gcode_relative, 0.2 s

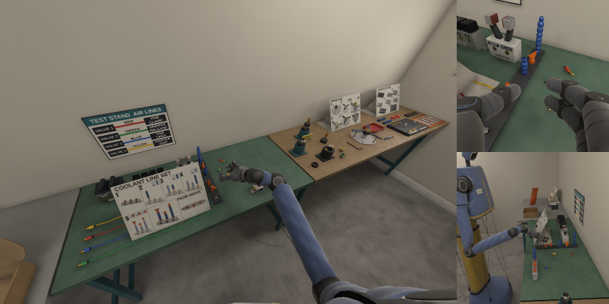R 783 -65 1031, 66 51 -55, 61 -79 1, 37, tips 0 -30 176, 15 29 178, -15 29 178. Camera 139 -15 1759, 75 -8 -66, -11 -99 0

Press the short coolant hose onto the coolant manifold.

G91 G1 X22.5 Y32.0 Z-20.1 A-0.4 B1.1 C1.0 S37.3
